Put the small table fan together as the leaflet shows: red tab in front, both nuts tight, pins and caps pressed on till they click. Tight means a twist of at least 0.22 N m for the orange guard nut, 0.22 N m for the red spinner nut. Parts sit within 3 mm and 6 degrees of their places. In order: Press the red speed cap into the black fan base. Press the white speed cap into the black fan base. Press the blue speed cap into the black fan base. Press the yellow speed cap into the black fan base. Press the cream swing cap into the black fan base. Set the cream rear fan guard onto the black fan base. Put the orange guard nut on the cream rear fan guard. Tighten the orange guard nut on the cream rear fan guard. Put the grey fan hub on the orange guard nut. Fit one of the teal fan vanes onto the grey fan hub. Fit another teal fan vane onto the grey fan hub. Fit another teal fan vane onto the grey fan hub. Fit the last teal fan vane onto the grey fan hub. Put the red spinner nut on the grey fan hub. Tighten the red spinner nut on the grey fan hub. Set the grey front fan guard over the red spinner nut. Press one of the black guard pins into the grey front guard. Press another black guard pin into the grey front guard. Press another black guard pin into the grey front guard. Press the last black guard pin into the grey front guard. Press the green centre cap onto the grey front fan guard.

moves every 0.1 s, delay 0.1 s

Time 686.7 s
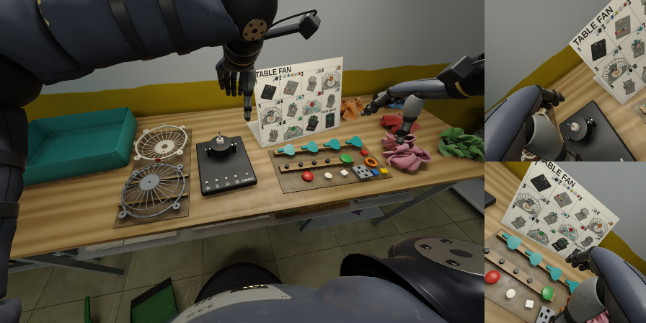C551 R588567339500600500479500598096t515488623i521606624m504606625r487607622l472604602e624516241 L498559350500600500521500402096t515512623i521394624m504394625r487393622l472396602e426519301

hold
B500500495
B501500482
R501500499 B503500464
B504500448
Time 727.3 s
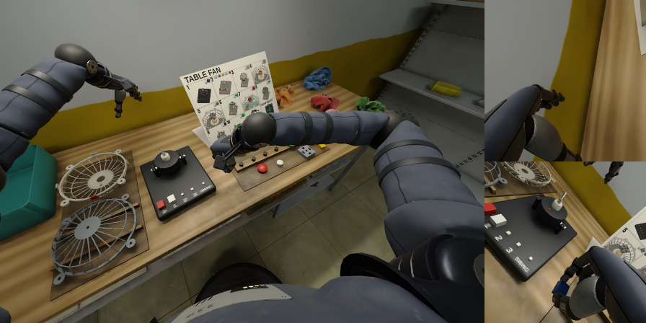C551 R478606331500600500422500563009t517531624i516564625m506545563r490543556l478542551e573564331 L391587391467594507478500402096t515512623i521394624m504394625r487393622l472396602e385555288

R446499477e437502510
R458505482e454503505
R473511488500500501500
R488509494
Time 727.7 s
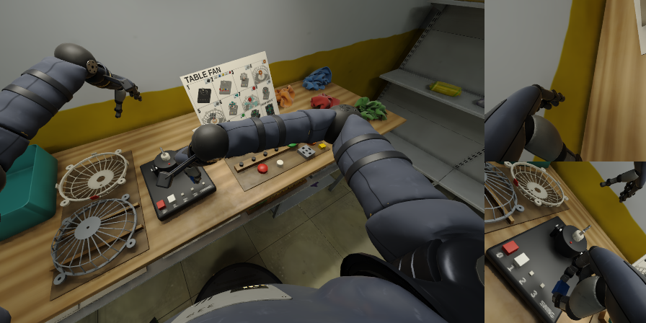C551 R459606323501600500422500563009t518531624i516564625m506545563r490543556l478542551e555564333 L391586391467594507478500402096t515512623i521394624m504394625r487393622l472396602e385555288

hold
Rt501522492
hold
R500500500500501500500
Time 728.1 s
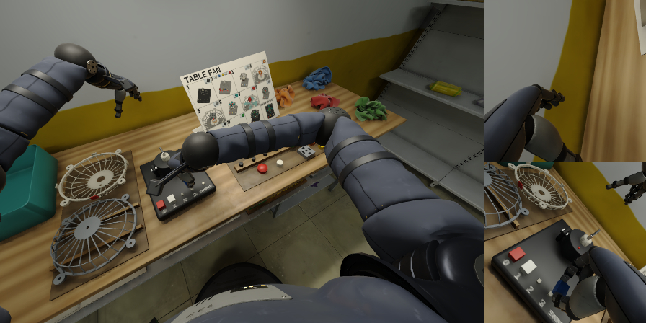C551 R455608321500600500422500563009t517531624i516564625m506545563r490543556l478542551e551565333 L391586391467594507478500402096t515512623i521394624m504394625r487393622l472396602e385555288

R501502501500506500500
R502504502500510501500
R501507502500508501500
R500510500
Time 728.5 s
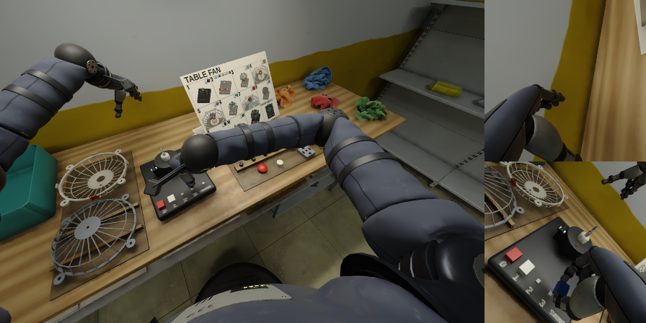C551 R456609322499600500429499570009t516531624i516564625m506545563r490543556l478542551e550567333 L391586391467594507478500402096t515512623i521394624m504394625r487393622l472396602e385555288

R500513500
R500514500
R501511500
R501508500
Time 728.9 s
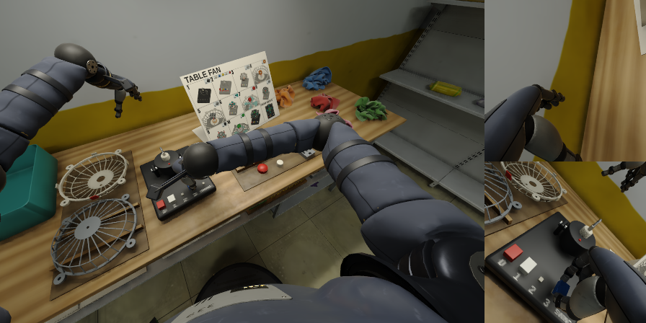C551 R456615322499600500430499571009t516531624i516564625m506545563r490543556l478542551e550570332 L391586391467594507478500402096t515512623i521394624m504394625r487393622l472396602e385555288

R500505500
R500505500
R500505500
R500506500
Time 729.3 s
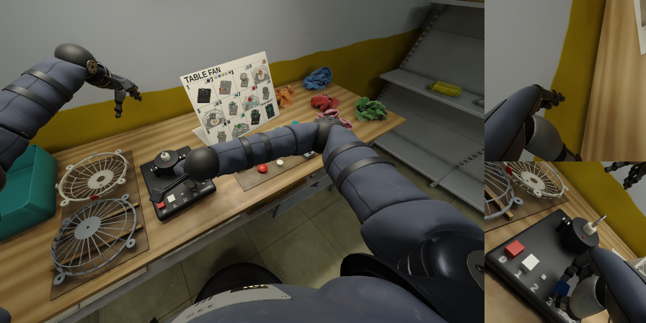C551 R456617322499600500430499571009t516531624i516564625m506545563r490543556l478542551e551571332 L391586391467594507478500402096t515512623i521394624m504394625r487393622l472396602e385555288

R500506500
hold
hold
R500502499
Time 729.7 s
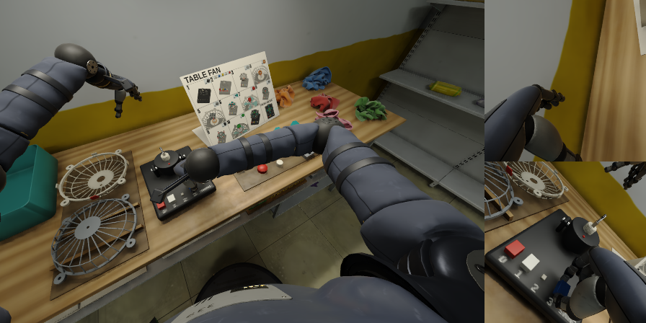C551 R455617322498600500430498571009t516531624i516564625m506545563r490543556l478542551e550572332 L391586391467594507478500402096t515512623i521394624m504394625r487393622l472396602e385555288

R500497499
R500490500
R500483500e497487502
R500481499
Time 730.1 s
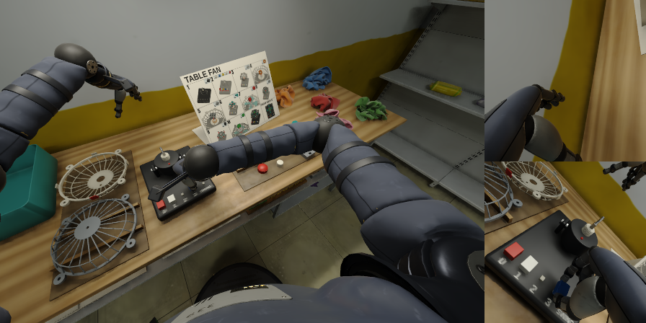C551 R456613322499600500430499571009t516531624i516564625m506545563r490543556l478542551e550569332 L391586391467594507478500402096t515512623i521394624m504394625r487393622l472396602e385555288

R500482499
R500489500
hold
hold
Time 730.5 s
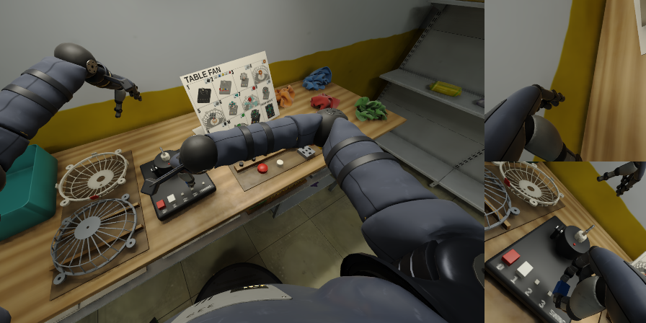C551 R456608322499600500430499571009t516531624i516564625m506545563r490543556l478542551e550566333 L391586391467594507478500402096t515512623i521394624m504394625r487393622l472396602e385555288

R500506500501503501500
R500513499501506502500
R500516499501505501500
R500515500
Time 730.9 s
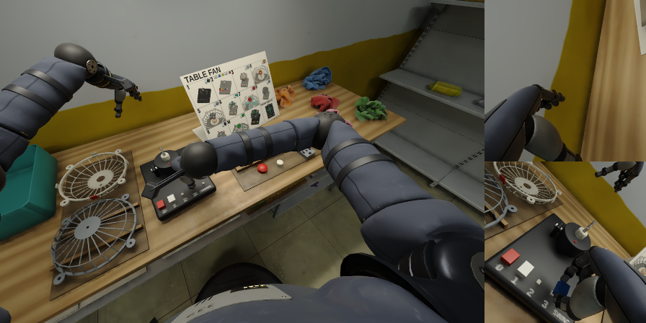C551 R455612322497600501434497575009t516531624i516564625m506545563r490543556l478542551e549569332 L391586391467594507478500402096t515512623i521394624m504394625r487393622l472396602e385555288

R500512500
R501508500
R501505500
R500504500
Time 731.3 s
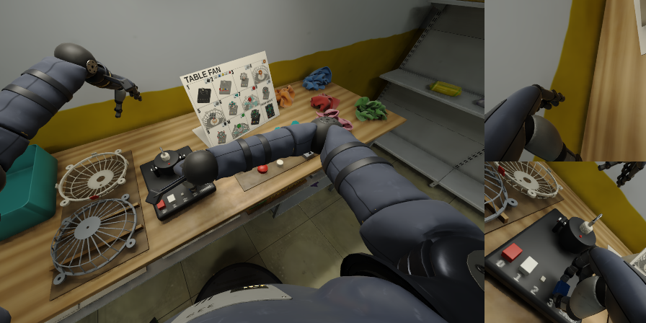C551 R456616322497600502434497575009t516531624i516564625m506545563r490543556l478542551e549571332 L391586391467594507478500402096t515512623i521394624m504394625r487393622l472396602e385555288

R500505500
R500505500
hold
R501502500
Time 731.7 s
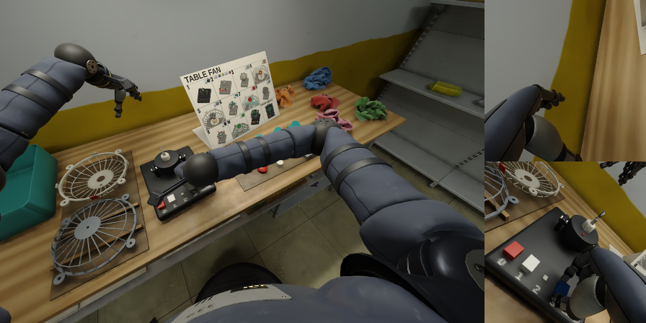C551 R455618322497600502434497575009t516531624i516564625m506545563r490543556l478542551e549573332 L391586391467594507478500402096t515512623i521394624m504394625r487393622l472396602e385555288

hold
hold
R500504501
R500506501
R501508500
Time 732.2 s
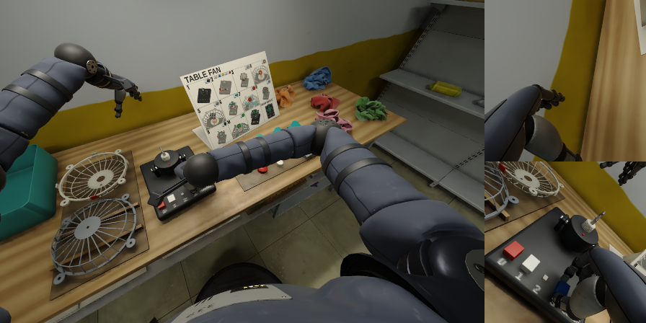C551 R455618322497600502434497575009t516531624i516564625m506545563r490543556l478542551e549573332 L391586391467594507478500402096t515512623i521394624m504394625r487393622l472396602e385555288

R501510501
R501511501
R501512501e500503499
R501512501e501502500
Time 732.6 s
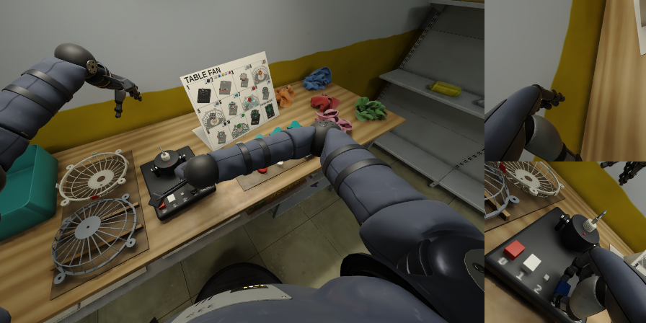C551 R455619322496600502434496575009t516531624i516563625m506545563r490543556l478542551e549573332 L391586391467594508478500402096t515512623i521394624m504394625r487393622l472396602e385555288

hold
hold
hold
R501506501t501517495i502484495
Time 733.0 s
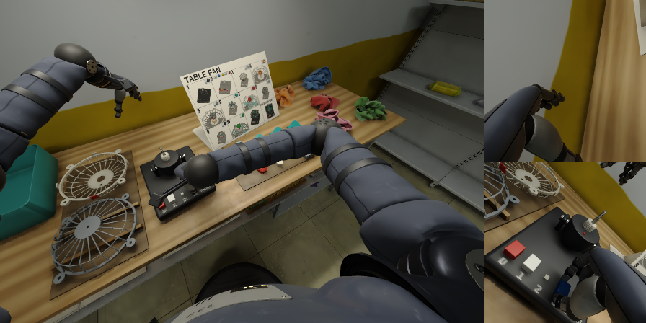C551 R455619322496600502434496575009t516531624i516563625m506545563r490543556l478542551e549573332 L391586391467594508478500402096t515512623i521394624m504394625r487393622l472396602e385555288

R501501501t500506499i500494499
R501501501t500499500i500501500
R501500501t500498500i500502500
R501497500t500497500i500503500
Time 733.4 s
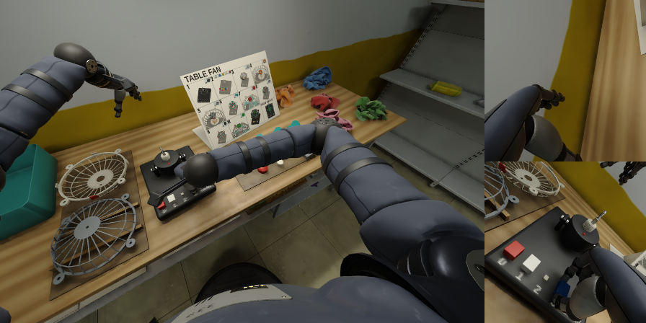C551 R456618322497600502434497575011t516529624i516565625m506545563r490543556l478542551e549572332 L391586391467594507478500402096t515512623i521394624m504394625r487393622l472396602e385555288

R502490501t500497500i500503500
R506480503500498500500i500503500
R515475506500496500500t500497500i500502500m500499503r500499502l500499501
R533482513499491500500t499497500i499502500m500499507r500500504l500500503e545485500
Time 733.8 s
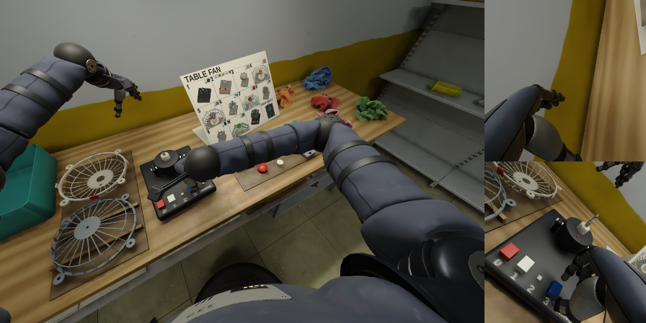C551 R458612323497600502433497574016t516526624i516569625m506545563r490543556l478542551e551570332 L391586391467594507478500402096t515512623i521394624m504394625r487393622l472396602e385555288

R549492521499486500500m500498507r500498506l500499504e567489493
R557497525500484500500m500499507r500499503l501497504e576491485
R559498524500484500500i500501500m500500502r500500502l501498505e573489478
R557498523499484500500m500500502r500498503
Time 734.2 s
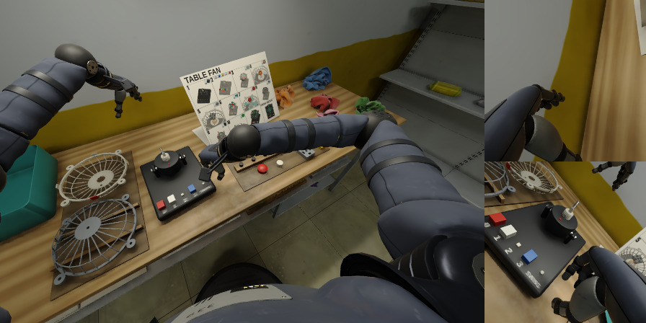C551 R478610331498600501419497559018t515523624i515570625m506543571r490541561l478539556e575565330 L391587391467594507478500402096t515512623i521394624m504394625r487393622l472396602e385555288

R556498523499484499500m500500502
R557497524500484499500m500500502r500499503l500500502
R557497525500484500500m500500502r500500502
R557498525500483500500m500501502
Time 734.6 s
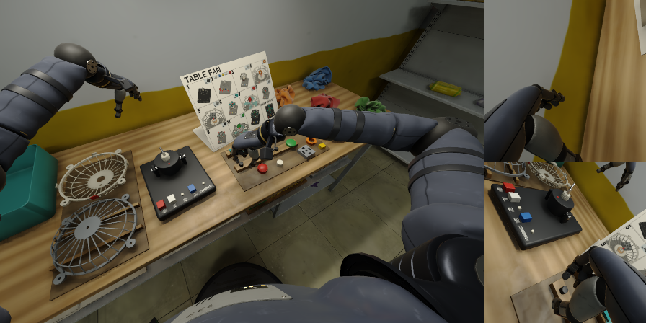C551 R502608342498600500408498539019t515523624i516571625m506543573r490540565l478539559e601561317 L391586391467594507478500402096t515512623i521394624m504394625r487393622l472396602e385555288

R557499524500483499500
R556499524500483499500l501500500
R556499524500483499500
R557499524500484499500
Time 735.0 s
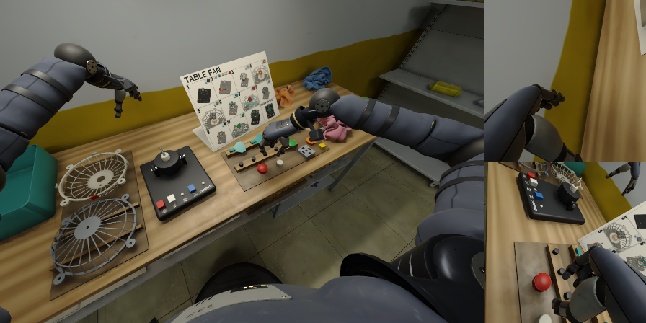C551 R527607352498600500401498516019t515523624i516571625m506544574r490540566l479539560e614560305 L391586391467594507478500402096t515512623i521394624m504394625r487393622l472396602e385555288

R557499523500484499500e506496493
R556499524500483499500
R556499525500483499500
R556500524500483499500
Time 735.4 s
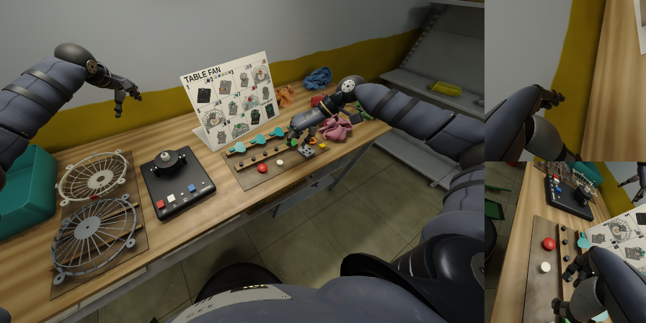C551 R551606363499600500400499492019t515523624i516571625m506544574r490540566l479539560e617559302 L391586391467594507478500402096t515512623i521394624m504394625r487393622l472396602e385555288

R557500524500484499500
R556501524500484499500
R552503523500484499500e479497521
R536512516500489498500
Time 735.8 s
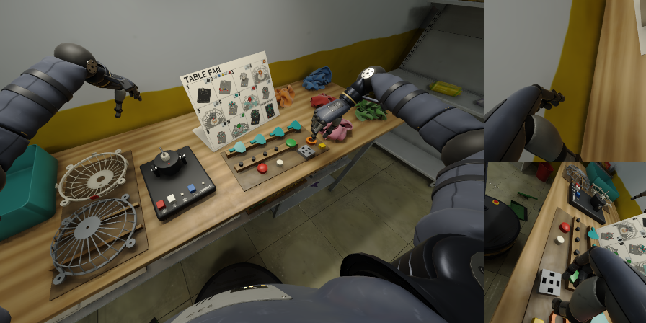C551 R575607373498600500405498469019t515523624i516571625m506544574r490540566l479539560e613560306 L391586391467594507478500402096t515512623i521394624m504394625r487393622l472396602e385555288

R519520508500494498500
R507517502
hold
hold
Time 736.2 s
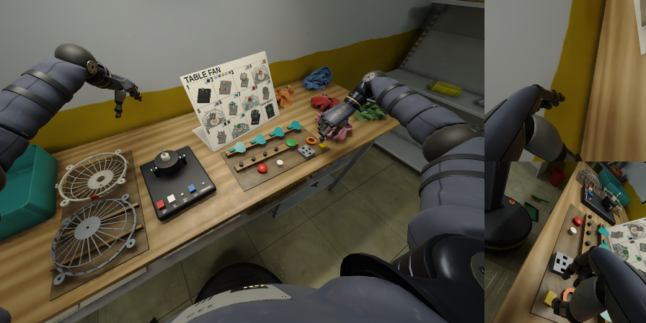C551 R583613376499600499408499462019t515523624i516571625m506544574r490540566l479539560e607561312 L391586391467594507478500402096t515512623i521394624m504394625r487393622l472396602e385555288

R499500500
R500502501t500495500i500504500
R501512504501501499500
R503523507
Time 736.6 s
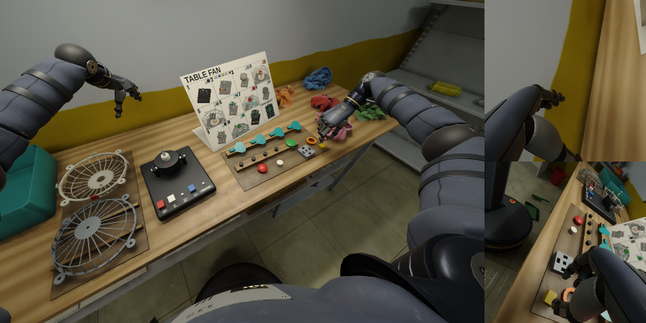C551 R583614376500600500408500462022t515521624i516573625m506544574r490540566l479539560e607562312 L391586391467594507478500402096t515512623i521394624m504394625r487393622l472396602e385555288

R502526505
R501523502
R500513501
R500504500
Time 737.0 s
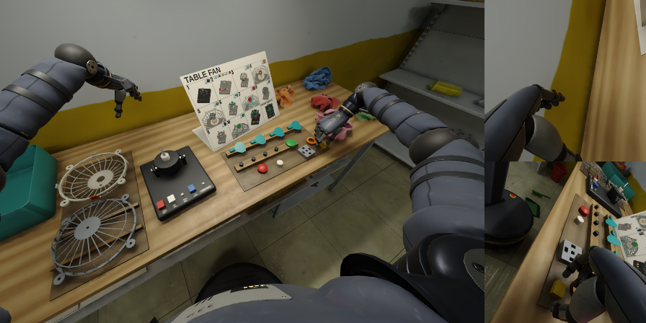C551 R584624378501600500407500463026t515518624i516575625m506544574r490540566l479539560e604565314 L391586391467594507478500402096t515512623i521394624m504394625r487393622l472396602e385555288

hold
hold
Rt500504500i500497500
Rt500512500i500489500
hold
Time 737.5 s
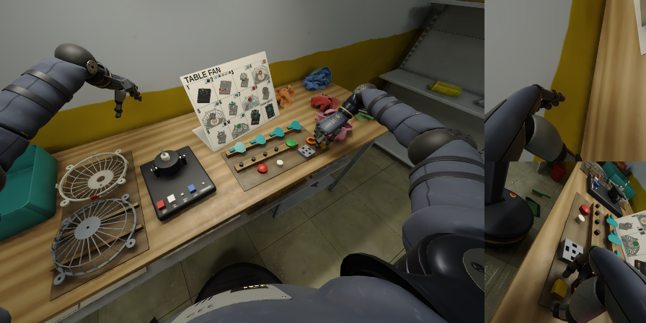C551 R584624378501600500407501462024t515520624i516574625m506544574r490540566l479539560e604566314 L391586391467594507478500402096t515512623i521394624m504394625r487393622l472396602e385555288

Rt500510500i500489500
Rt500501500i500498500
Rt501508498i501490497m500500498r500501499l500500498
Rt502517494i503482493m500500497r500500497
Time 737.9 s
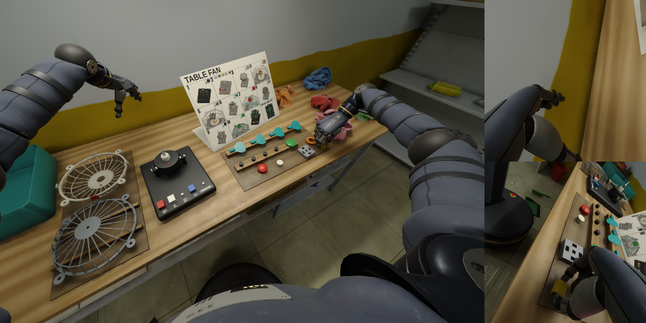C551 R584624378501600500407501462010t515529624i516564625m506544574r490540566l479539559e604566314 L391586391467594507478500402096t515512623i521394624m504394625r487393622l472396602e385555288

Rt502522492i503479492l501500497
Rm500500497r500500497
Rt502523492i503479492m500500497r500500497l501501497
Rm500500497
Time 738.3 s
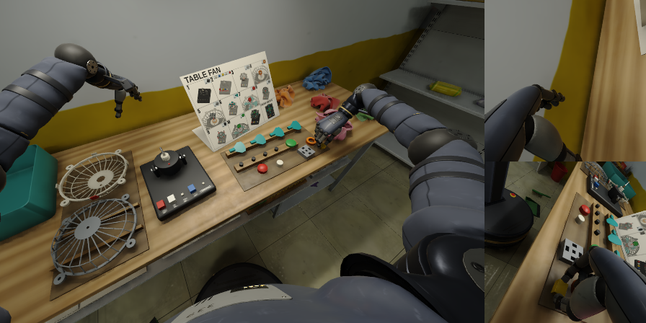C551 R584624378501600500407501462008t515530624i515563625m506544570r490540562l479539556e604566314 L391586391467594507478500402096t515512623i521394624m504394625r487393622l472396602e385555288

Rm500500497r500500497l500500498
Rm500500497r500501497l500500498
R500496500
R500491500m500500497r500501498l500501498
R500484500
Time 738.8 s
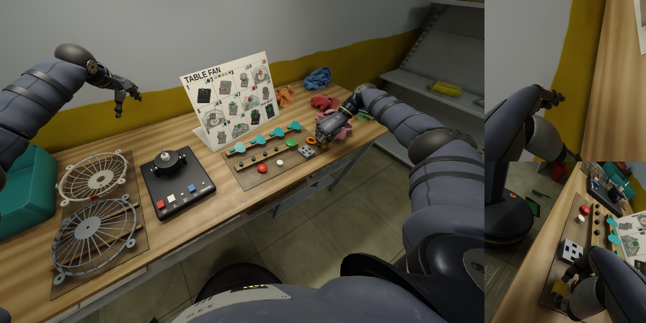C551 R584623378501600500407501462008t515530624i515563625m506544567r490541559l479540553e604566314 L391586391467594507478500402096t515512623i521394624m504394625r487393622l472396602e385555288

R500480500m500500497r500501498l500501498
R500481500
R500485499
R500492499m500501499r499501499l500501499
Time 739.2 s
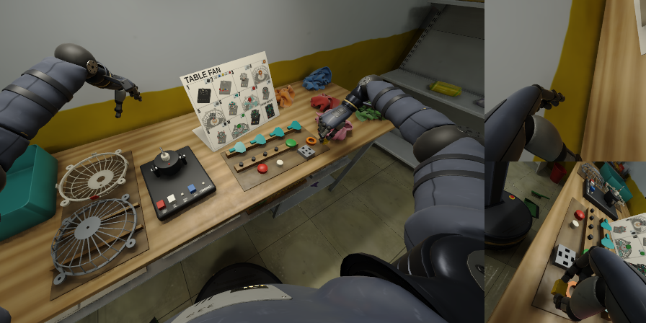C551 R584616378500600500407501463008t515530624i515563625m507544564r490541557l478541551e605563314 L391586391467594507478500402096t515512623i521394624m504394625r487393622l472396602e385555288

hold
hold
R491492496500503500500
R479486491500506500500e515492486
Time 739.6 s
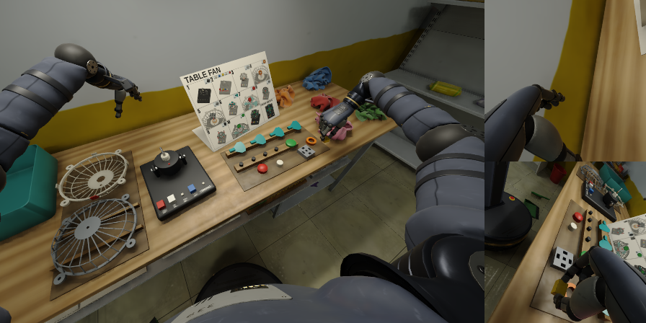C551 R584614378501600500407501463009t515530624i515563625m507545563r490542556l478542551e606563313 L391586391467594507478500402096t515512623i521394624m504394625r487393622l472396602e385555288

R465487484500510500500
R453493478500514500500
R447496475500516500500
R446497475500516501500
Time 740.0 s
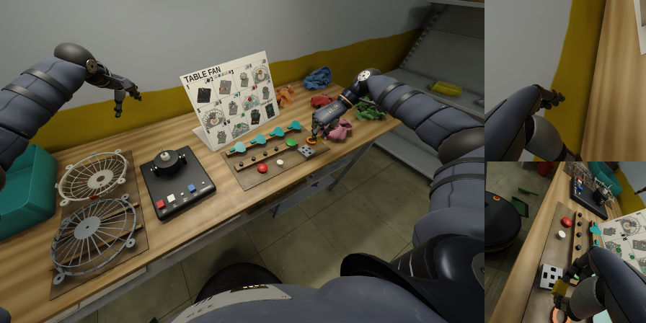C551 R567609371502600500402502479009t515530624i515563625m507545563r490542556l478542551e615560305 L391586391467594507478500402096t515512623i521394624m504394625r487393622l472396602e385555288

R446497475500515501500
R446497476500515501500e505496494
R446497476500516501500
R446496476500516501500
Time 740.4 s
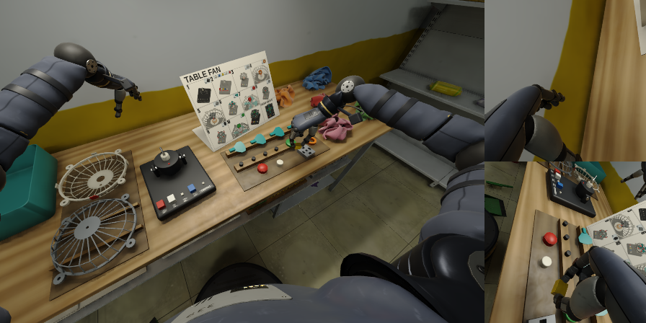C551 R547608361502600500400502498009t515530624i515563625m507545563r490542556l478542551e617560302 L391586391467594507478500402096t515512623i521394624m504394625r487393622l472396602e385555288

R446497475500515501500
R446497476500515501500
R446497476500516501500
R446497475500516501500e478496523
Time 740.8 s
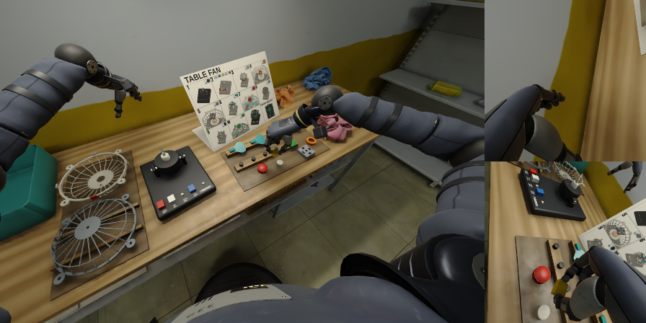C551 R524607351501600500402501521009t515530624i515563625m507545563r490542556l478542551e614560305 L391586391467594507478500402096t515512623i521394624m504394625r487393622l472396602e385555288

R446498475500516500500
R446498476500516500500
R446498476500516501500
R446498476500516501500
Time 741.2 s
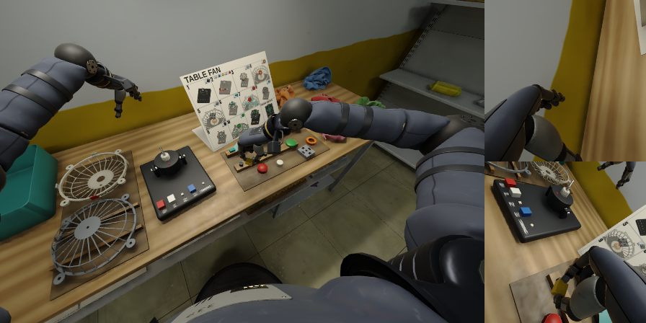C551 R501606341501600500409501542009t515530624i515563625m507545563r490542556l478542551e602559317 L391586391467594507478500402096t515512623i521394624m504394625r487393622l472396602e385555288

R447498476500516500500
R446498476500516500500e434501527
R446498476501516501500e429499521
R446499475501515501500e427498515
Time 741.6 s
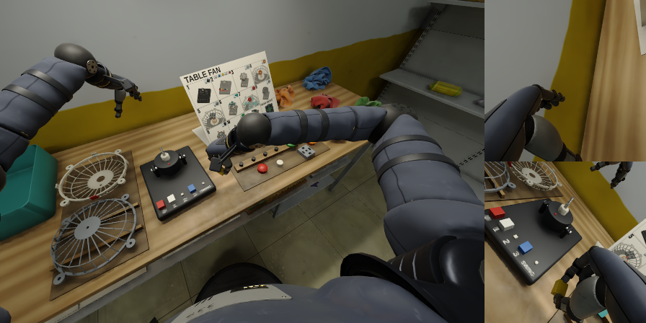C551 R475605329500600499423501564009t515530624i515563625m507545563r490542556l478542551e569560332 L391586391467594507478500402096t515512623i521394624m504394625r487393622l472396602e385555288

R447499475500515500500
R450500477500515500500
R462505482500511500500
R476511488500507500500
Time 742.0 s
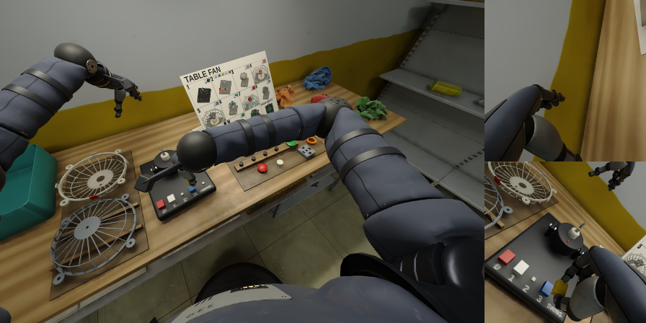C551 R456605320500600500437500578009t515530624i515563625m507545563r490542556l478542551e546560333 L391586391467594507478500402096t515512623i521394624m504394625r487393622l472396602e385555288

R490508495
R498503499
hold
hold
